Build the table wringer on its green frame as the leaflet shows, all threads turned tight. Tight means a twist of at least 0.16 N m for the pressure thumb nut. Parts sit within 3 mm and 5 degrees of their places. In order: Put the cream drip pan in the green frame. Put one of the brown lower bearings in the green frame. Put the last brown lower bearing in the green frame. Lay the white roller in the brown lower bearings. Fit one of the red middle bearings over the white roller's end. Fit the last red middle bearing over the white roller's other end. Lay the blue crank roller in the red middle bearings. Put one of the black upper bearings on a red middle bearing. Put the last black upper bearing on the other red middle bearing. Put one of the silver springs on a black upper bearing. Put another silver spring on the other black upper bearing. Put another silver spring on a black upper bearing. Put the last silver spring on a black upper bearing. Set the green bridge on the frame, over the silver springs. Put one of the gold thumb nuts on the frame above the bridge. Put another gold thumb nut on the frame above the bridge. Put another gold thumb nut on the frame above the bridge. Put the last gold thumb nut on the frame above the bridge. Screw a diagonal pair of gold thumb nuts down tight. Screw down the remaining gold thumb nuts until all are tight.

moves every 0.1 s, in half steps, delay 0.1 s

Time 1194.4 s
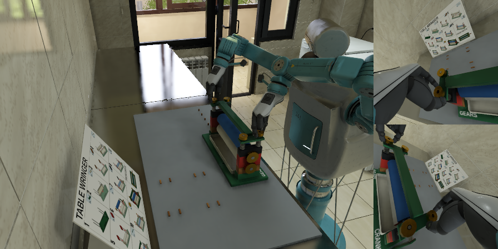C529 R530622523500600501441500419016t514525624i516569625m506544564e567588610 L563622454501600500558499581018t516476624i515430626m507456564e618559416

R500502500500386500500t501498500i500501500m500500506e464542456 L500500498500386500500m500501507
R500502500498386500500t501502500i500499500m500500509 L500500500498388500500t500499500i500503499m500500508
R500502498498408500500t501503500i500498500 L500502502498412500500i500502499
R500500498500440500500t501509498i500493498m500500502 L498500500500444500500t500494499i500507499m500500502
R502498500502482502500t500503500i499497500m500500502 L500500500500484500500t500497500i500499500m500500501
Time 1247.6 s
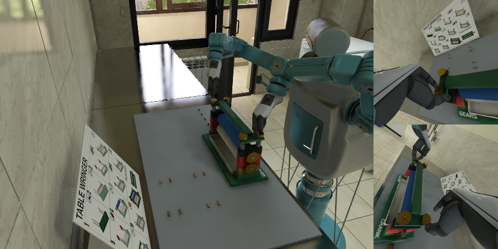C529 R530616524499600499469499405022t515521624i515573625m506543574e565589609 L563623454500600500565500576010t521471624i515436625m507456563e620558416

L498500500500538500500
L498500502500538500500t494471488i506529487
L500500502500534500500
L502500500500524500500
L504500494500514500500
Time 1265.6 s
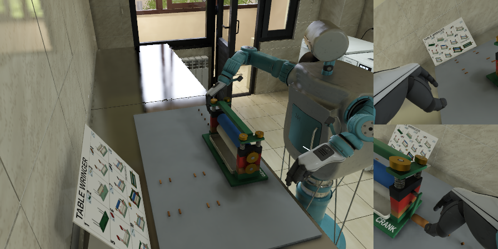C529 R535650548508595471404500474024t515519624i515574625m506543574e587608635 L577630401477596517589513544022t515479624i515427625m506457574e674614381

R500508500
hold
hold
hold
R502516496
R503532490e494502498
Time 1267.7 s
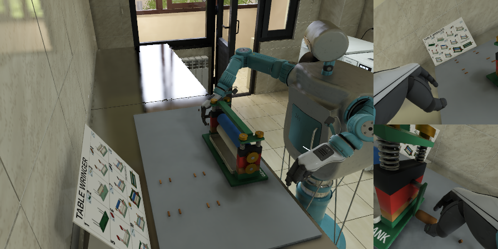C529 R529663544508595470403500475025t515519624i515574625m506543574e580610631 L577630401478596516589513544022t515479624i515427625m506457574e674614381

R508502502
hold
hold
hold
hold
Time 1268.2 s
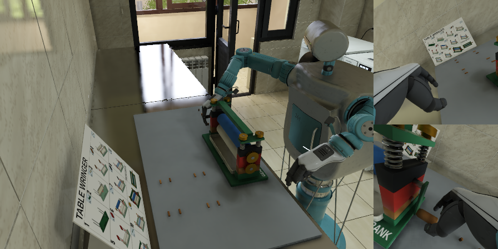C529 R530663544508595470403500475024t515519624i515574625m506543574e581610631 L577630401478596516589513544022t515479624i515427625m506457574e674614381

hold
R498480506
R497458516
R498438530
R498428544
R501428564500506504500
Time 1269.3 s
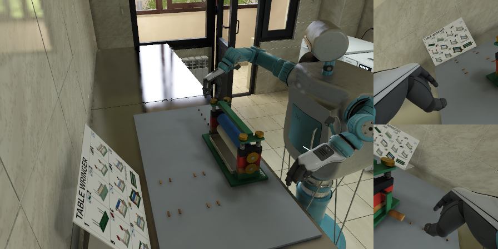C529 R531637570494596473401490489024t515519624i515574625m506543574e600610642 L577630401478596517589513544022t515479624i515427625m506457574e674614381

R505464554502510506500
R502476538502504502500
R501488520
hold
hold
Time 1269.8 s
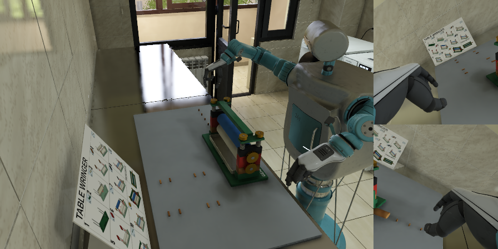C529 R532630580488596475401487495024t515519624i515574625m506543574e608613644 L577630401478596517589513544022t515479624i515427625m506457574e674614381

hold
hold
hold
hold
hold
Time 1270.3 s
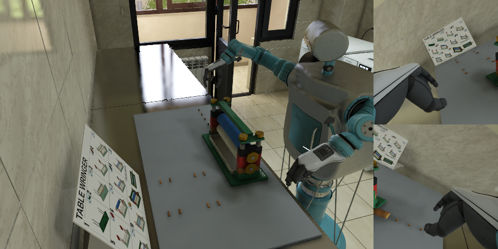C529 R532630580488596475401487496024t515519624i515574625m506543574e608612644 L577630401478596516589513544022t515479624i515427625m506457574e674614381

hold
hold
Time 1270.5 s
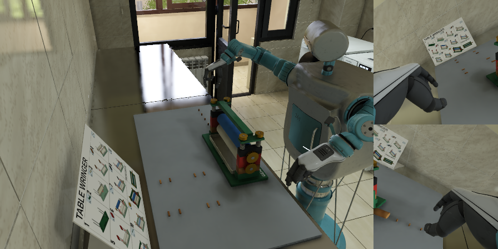C529 R532630580488596475401487496024t515519624i515574625m506543574e608612644 L577630401478596516589513544022t515479624i515427625m506457574e674614381

hold
hold
hold
hold
hold
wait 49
done
